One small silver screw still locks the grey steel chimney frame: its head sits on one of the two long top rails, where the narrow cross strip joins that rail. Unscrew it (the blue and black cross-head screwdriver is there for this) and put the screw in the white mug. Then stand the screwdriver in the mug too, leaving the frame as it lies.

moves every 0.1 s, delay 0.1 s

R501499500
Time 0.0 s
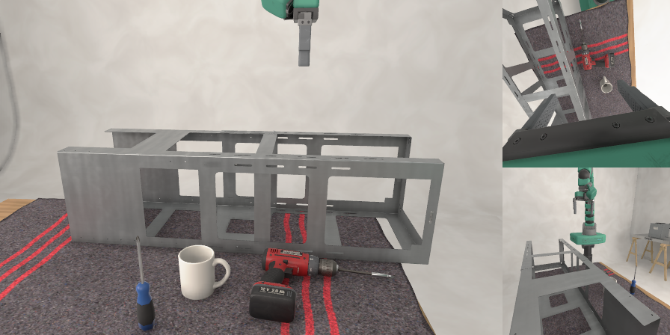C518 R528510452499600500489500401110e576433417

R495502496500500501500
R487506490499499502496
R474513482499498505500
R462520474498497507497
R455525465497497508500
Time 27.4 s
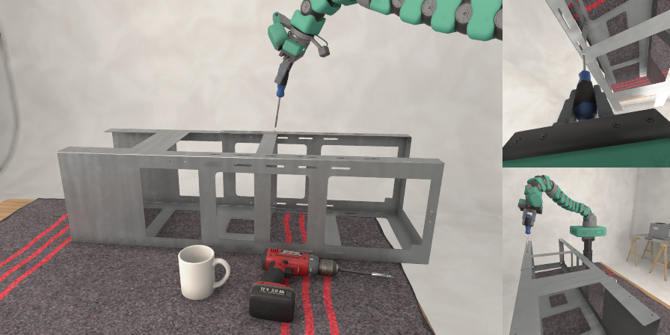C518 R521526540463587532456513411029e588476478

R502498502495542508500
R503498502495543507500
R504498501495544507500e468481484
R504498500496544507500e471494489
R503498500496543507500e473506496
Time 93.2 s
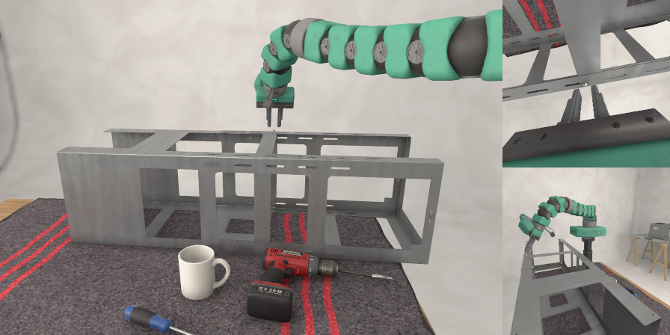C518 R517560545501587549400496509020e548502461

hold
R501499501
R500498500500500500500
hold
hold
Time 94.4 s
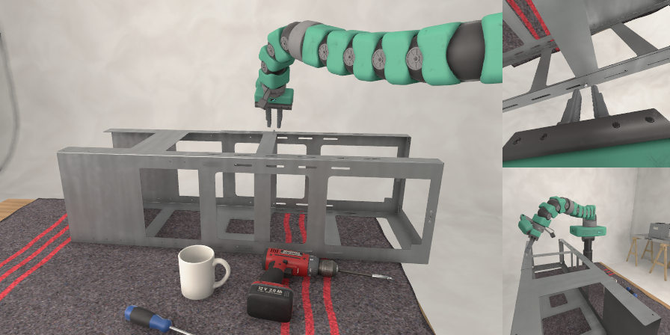C518 R518561545503587548402494518020e547504461

R501506504500500500496e502499505
R501505505e502503506
R500504504500500501500
R501505504e502504504
R500501503e501497503
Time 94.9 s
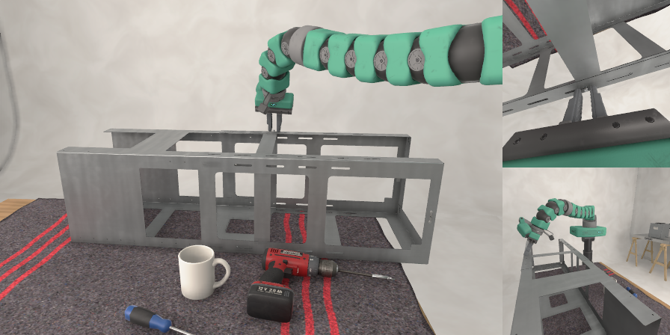C518 R518564547503588548402494518016e548505464

Re501498502
hold
hold
hold
R500499500500500500494
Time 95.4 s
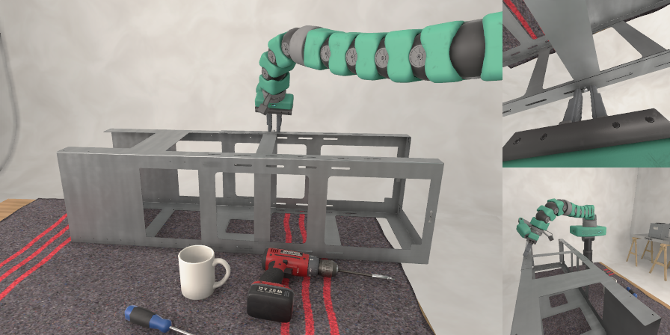C518 R518565547503588548402493518016e549505465

hold
hold
R501499500500500500496
hold
R501499500500500500497
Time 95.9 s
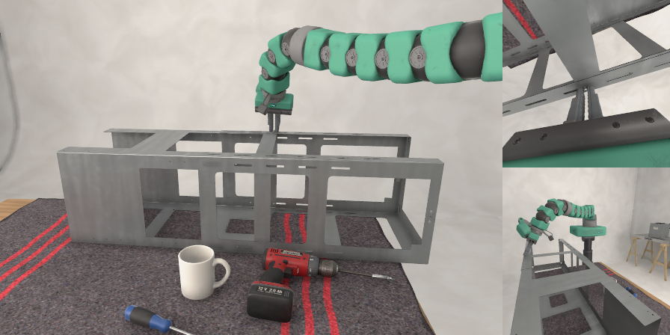C518 R518565547503588548402493518008e549505465

hold
hold
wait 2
R500499500500496500500
R500499500500491499500
R500499500500486498500
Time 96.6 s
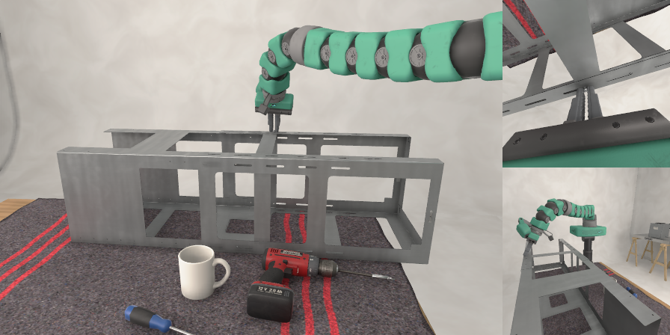C518 R517565547502587548401493515007e549503465

R500499500500482498500
R500499499500478497500
R500499499500476497500
R500499499500475497500
R500499498500475497500
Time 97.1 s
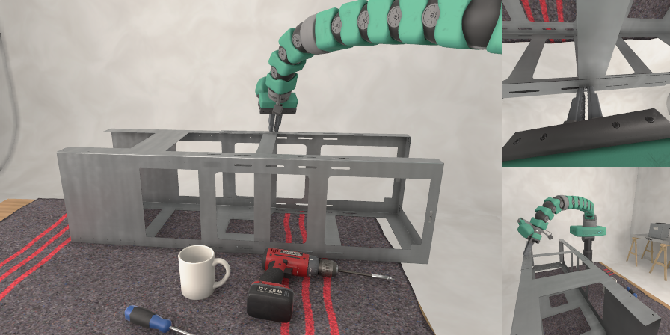C518 R517565548489587548402498481007e555490467

R500499498501475497500
R500499498501475497500
R500499498501474497500
R500499498501474497500
R500499498502474497504
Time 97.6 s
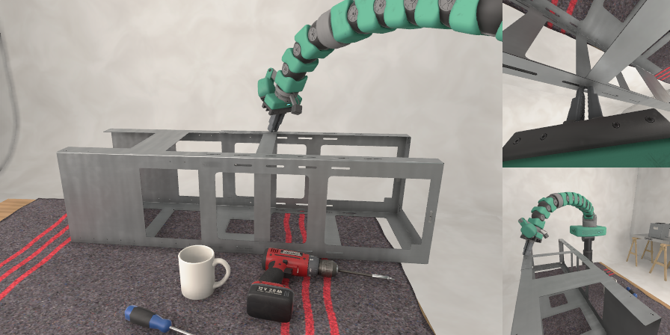C518 R516564547473587541421504439008e565485474

R500500499502475497500
R500499498502475498500
R500499498502475498500
R500499498502475498500
R500499498503474498500
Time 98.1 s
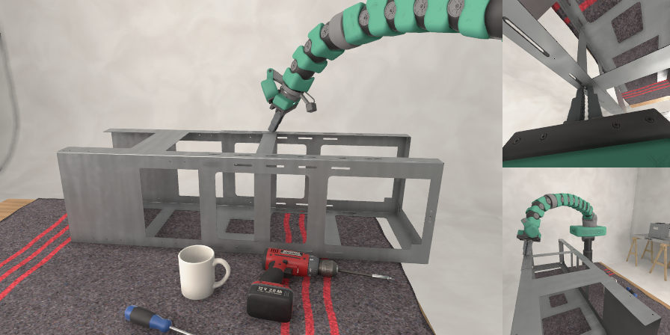C518 R516564546461587528457510410007e573487480

R500499498503477499500e515518513
R500500498502481500500
R500500499501486500500
R500500499501491499500
R500500499501495500500
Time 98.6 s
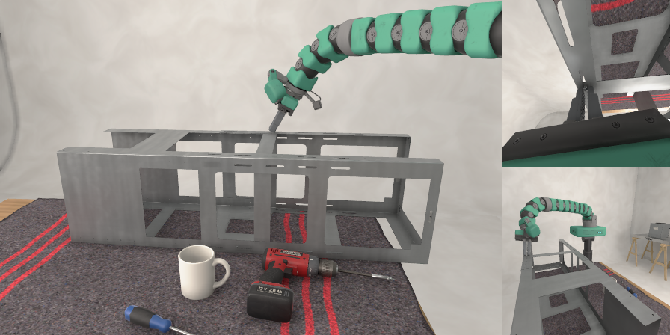C518 R516564546454587516493514401008e579496486

hold
hold
hold
hold
R500499500
R500498500
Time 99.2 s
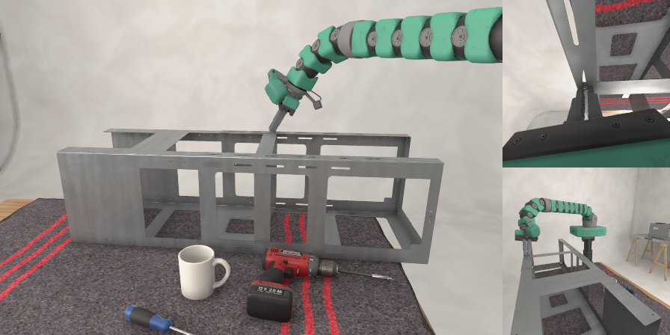C518 R516564546453587515498515401007e580497487

R500497500
R500496500
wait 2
R500495500
hold
R500494500
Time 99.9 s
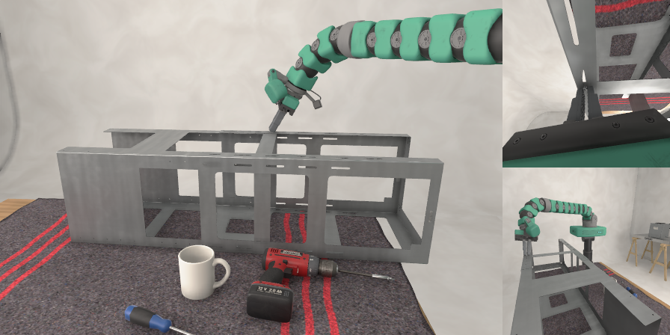C518 R515564546454588514498515401007e580498487

hold
hold
R501498500
R501501500
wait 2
R501501499500500500510
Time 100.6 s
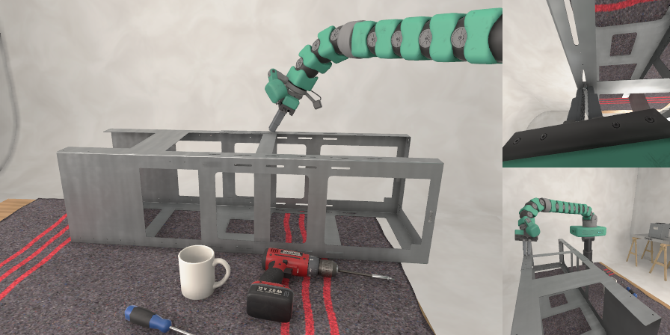C518 R515564546453587514498515401007e580498487

hold
hold
hold
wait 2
R503496498499502499500
R506492498499506500503
